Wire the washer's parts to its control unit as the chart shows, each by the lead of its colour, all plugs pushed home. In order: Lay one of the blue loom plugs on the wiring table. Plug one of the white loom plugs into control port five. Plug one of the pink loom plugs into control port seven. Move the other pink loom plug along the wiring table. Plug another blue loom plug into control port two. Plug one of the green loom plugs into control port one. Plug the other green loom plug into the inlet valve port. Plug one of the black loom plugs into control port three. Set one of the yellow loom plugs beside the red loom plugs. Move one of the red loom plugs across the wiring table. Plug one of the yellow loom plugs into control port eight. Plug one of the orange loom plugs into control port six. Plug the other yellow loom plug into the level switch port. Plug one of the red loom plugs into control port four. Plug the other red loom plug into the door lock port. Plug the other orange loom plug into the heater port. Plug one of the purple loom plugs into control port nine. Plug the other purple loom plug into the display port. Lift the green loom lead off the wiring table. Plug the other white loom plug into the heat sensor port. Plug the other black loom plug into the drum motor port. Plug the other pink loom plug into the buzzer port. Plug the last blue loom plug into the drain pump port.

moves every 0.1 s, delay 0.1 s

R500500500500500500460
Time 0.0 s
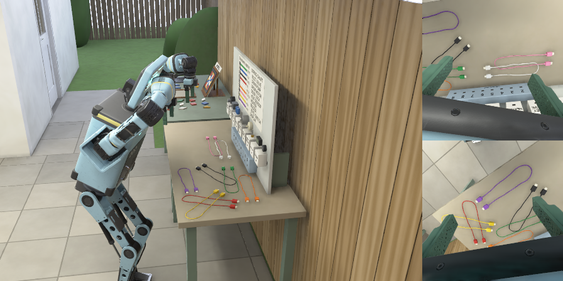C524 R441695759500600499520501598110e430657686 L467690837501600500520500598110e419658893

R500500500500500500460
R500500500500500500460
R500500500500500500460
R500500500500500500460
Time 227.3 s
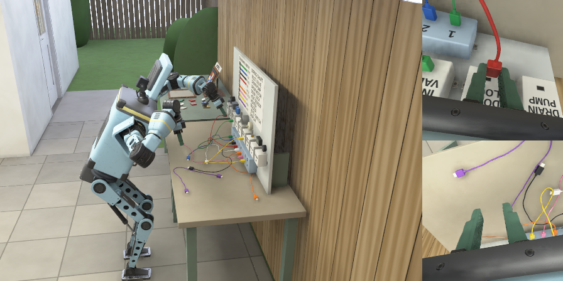C524 R458726755520598503486500599030e415716699 L522742910550586507486500599018e433695953

L500500499
L502500498
L505501497
L506501498
L506501500
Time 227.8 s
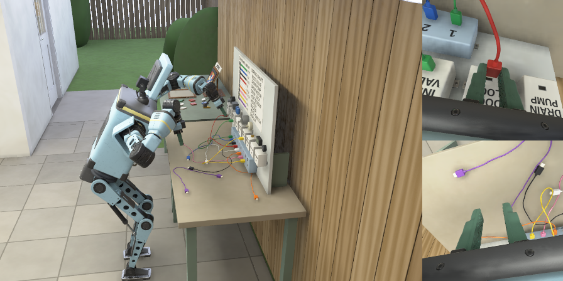C524 R458726755520598503486500599030e415716699 L524742909550586507486500599018e435696952

L506500502
L507500502
L510500501
L513500502
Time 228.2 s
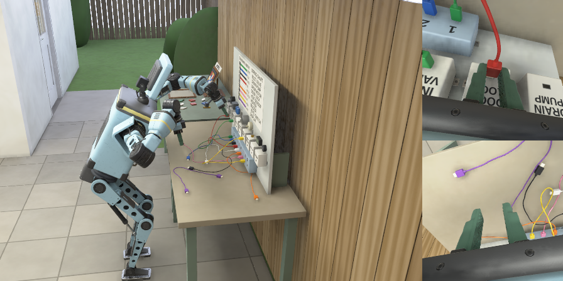C524 R458726755520598503486500599030e415716699 L526742910550587507486500599018e436696950

L514500502
L515500503
L507500501
L502500501
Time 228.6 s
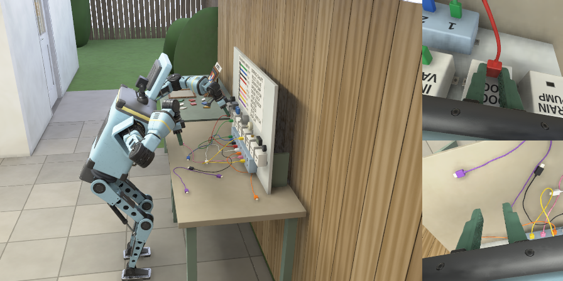C524 R457726755521598503486500599030e415716699 L528742910548588507486500599018e438697948

L501500500
hold
hold
L500500500500500500500
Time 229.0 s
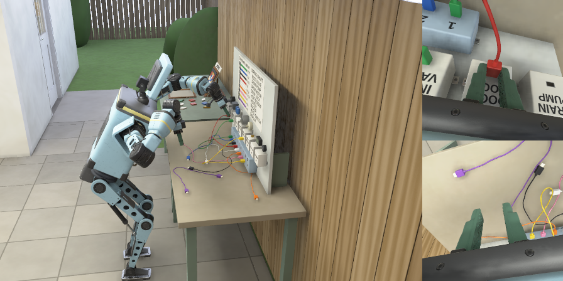C524 R458726755520598503486500599030e415716699 L528742910549587507486500599018e437697949

hold
hold
hold
R500500500500500500515 L500500500500500500511
hold
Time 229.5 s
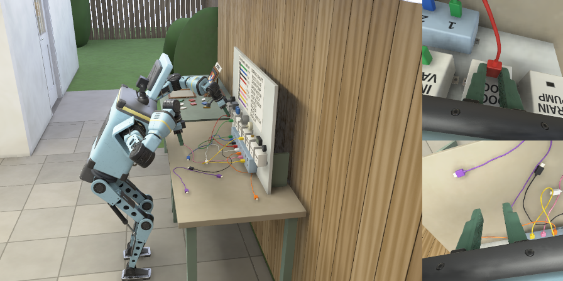C524 R458726755520598503486500599030e415716699 L528742910549587507486500599021e437697950

hold
hold
hold
R507503497500502499500 L495494501
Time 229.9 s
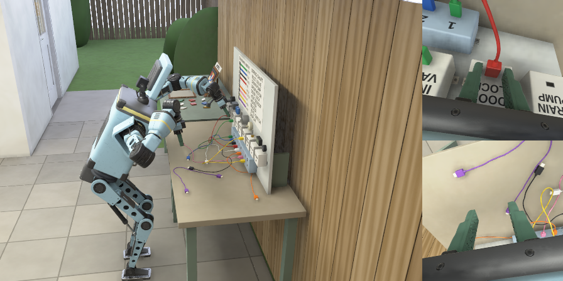C524 R458726755520598503486500599045e415716699 L528742910549587507486500599029e437697950

R517508494499505498500 L489486502500501500500
R527512490498509496500 L478482509499501501500
R535515487498512494500 L468485516499500503500
R541518485498513493500 L461488523499499505500
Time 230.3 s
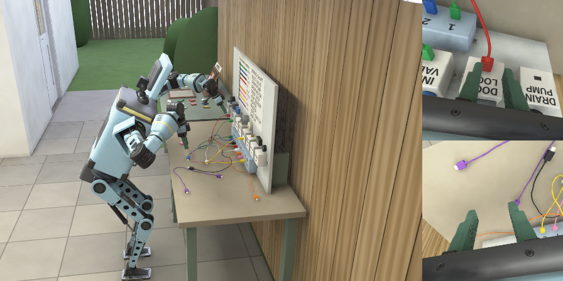C524 R469731751526597498498503600045e416717699 L519736914548587506487500599029e430694956

R545520483497514493500 L458491527499500505500
R547521482497515493500 L457493529499500506500
R547520483497515493500 L456494530499500506500
R546520482497515492500 L456495529499500506500
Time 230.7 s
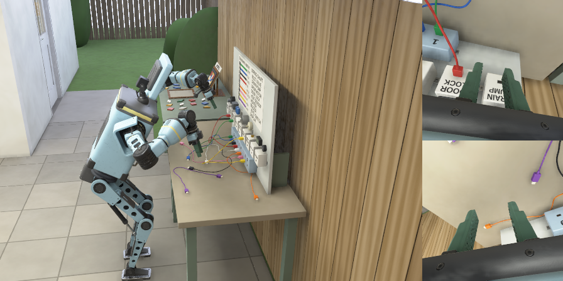C524 R488740744533594488520506598045e421718700 L501732927542591505486500599029e416695968

R545520482497514492500 L457495530499500506500e468513523
R545520483497514493500 L457495529499500506500e470518521
R546520483497515492500e519499509 L457494530499500506500e469518519
R546519483497515492500 L457495530499500507500
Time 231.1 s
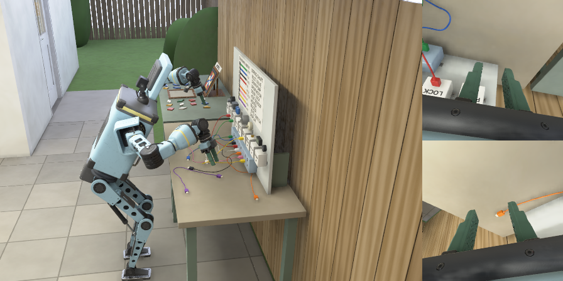C524 R508749736538589476542507591045e428719703 L482730940535594504486501599029e402702978

R545518482497514492500 L456494530499500506500
R545520482497514492500 L456494530500500506500
R545520483498515492500 L457494530500500506500
R545520483498515493500 L460495528499500506500
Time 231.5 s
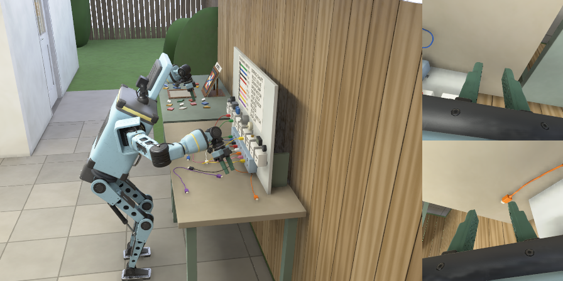C524 R527757728541584464561505579045e439721710 L464727953527596504486500599029e387708984

R544520483497514493500 L464495525499500505500
R541519485497513493500 L472496519499500504500
R535517486497512493500e526503524 L481498513500500503500
R526514489497510495500e519503520 L490499507
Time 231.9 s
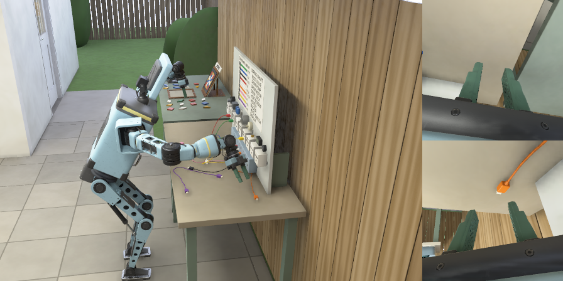C524 R544766721539579452576502565045e451723720 L451726962522598503486500599029e379713985

R518511493498507496500 L496499503500500501500
R509507497 L499500500500500501500
R503502499500501499500
hold
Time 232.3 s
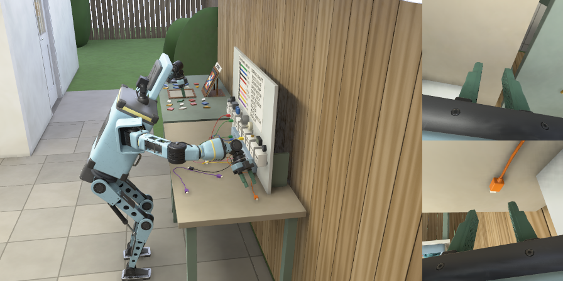C524 R549769719538577448580500560045e455724724 L450726962521598503486500599029e378713985

hold
R505508498
R510518495500499500500
R513526493
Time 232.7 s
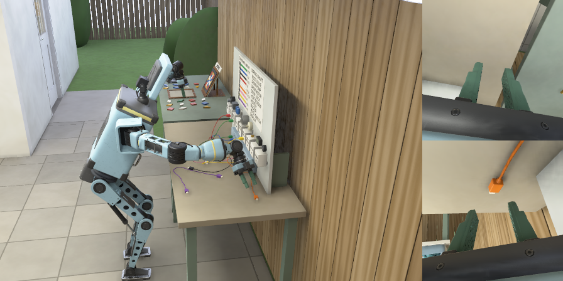C524 R551773718539577449580500560045e456726725 L450726962521598503486500599029e378713985

R513528492500499500500
R509525494
R504519496
R501510498
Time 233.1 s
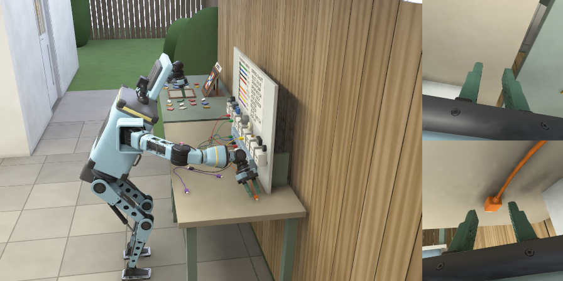C524 R555783715539577449579500561045e459731729 L450726962521598503486500599029e378713985

hold
hold
R500500500500500500460
R500500500500500500460
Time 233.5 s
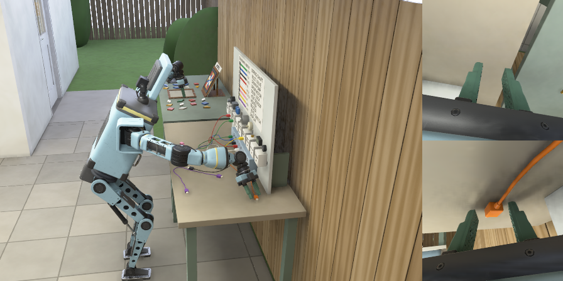C524 R555784715539577449579500561036e459731729 L450726962521598503486500599029e378713985

R500500500500500500464
hold
hold
hold
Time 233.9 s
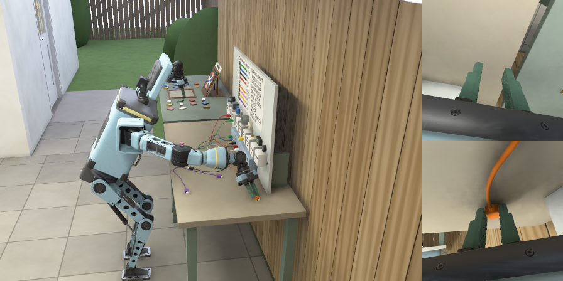C524 R555784715539577449579500561019e459731729 L450726962521598503486500599029e378713985

R495490500500499500500
R489480500500498500500
R477475501500497500500
R465475503500494500500
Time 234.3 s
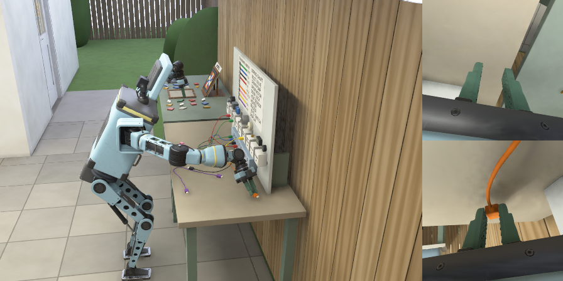C524 R550777716541576450577500563019e454728723 L450726962521598503486500599029e378713985

R457476506500492500500
R455478512501492501500
R460480524501491501500
R467483536500490501500
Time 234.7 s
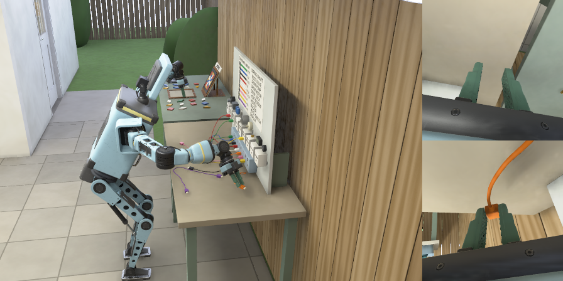C524 R532767721547576456569499573019e439724709 L450726962521598503486500599029e378713985

R476486546500490501500
R483489551500491501500e506493504
R487490554500492501500
R487490555500492501500
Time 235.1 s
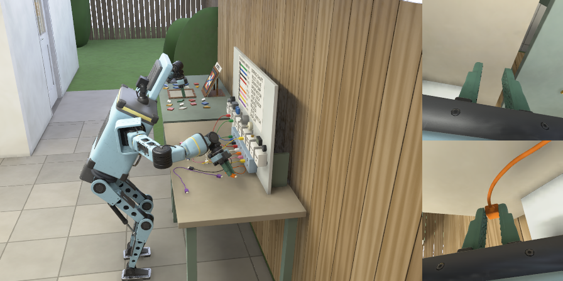C524 R523762743552576462558500581019e440722710 L450726962521598503486500599029e379713985

R487491554501491500500
R488491553501491500500
R488490553500492501500
R488490554500492501500e523492522
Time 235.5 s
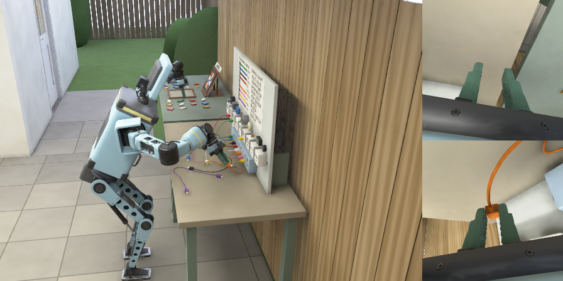C524 R518757766556577470547500588019e448720717 L450726962521598503486500599029e379713985

R488490554500491500500e522489524
R487491553500491500500
R487490553501492500500
R487491553500492501500
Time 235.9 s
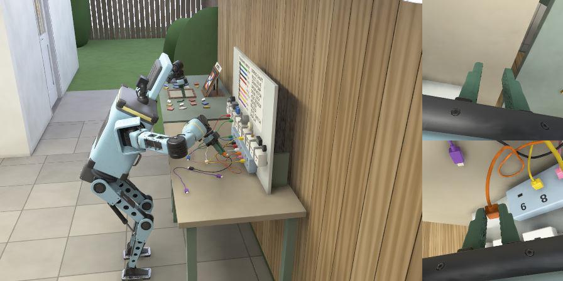C524 R513753789560577477535500593019e458717728 L450726962521598503486500599029e378713985

R487490554500491500500
R487490554500491500500
R487490553500492500500
R487490553501492500500
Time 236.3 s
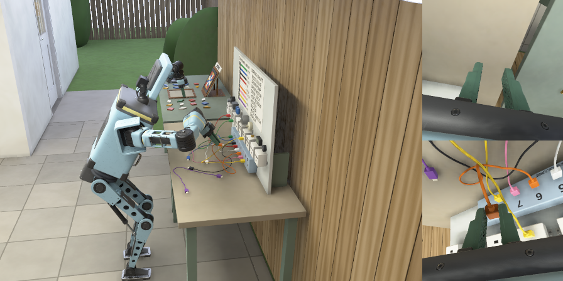C524 R508749812562577485523501597019e467713745 L450726962521598503486500599029e378713985

R487491553501491500500e513489541
R487491553500491500500e509486542 Le502504501
R487490554500491500500e505477543 L500500500
R490491553500491501500e503482543
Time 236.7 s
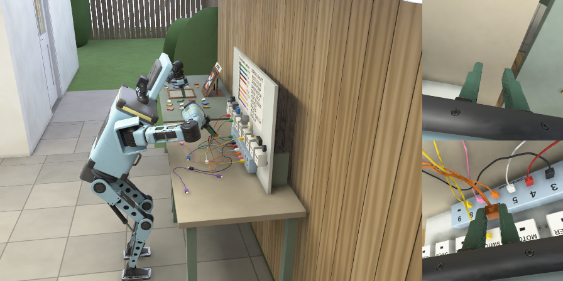C524 R502745836563577493510501599019e472707763 L450726962520598503486500599029e379714986

R499489553501490500500e502490540
R510492551501489500500e501495536
R527495540500489500500e501502525
R541498526500490500500e501505514
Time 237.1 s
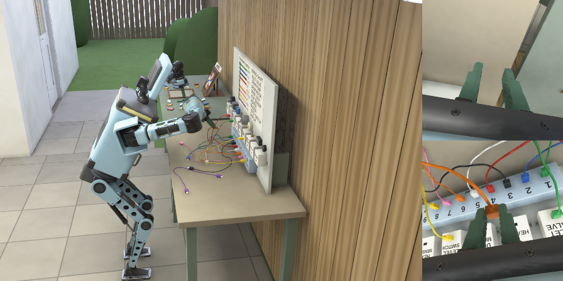C524 R507741857563578502495501600019e472704779 L450726962521598503486500599029e379714986

R546502516501492499500e502509509
R542504510501494499500e502509508
R532507506
R522508503
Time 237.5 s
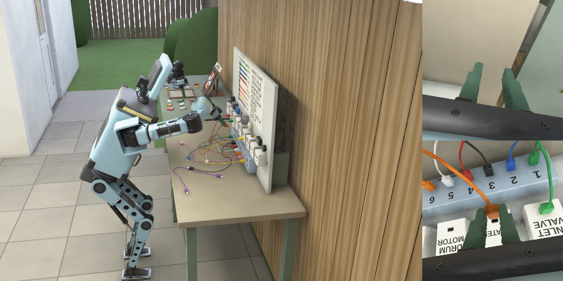C524 R524743862562578508487500599019e473707783 L451726962521598503486500599029e379714985

R512505500500499499500
hold
hold
hold
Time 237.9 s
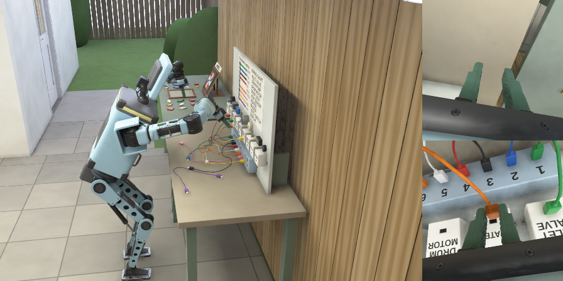C524 R527744862563577509486500599019e473708783 L450726962521598503486500599029e379714986

R502499497
R505498494
R507499496
R508500499
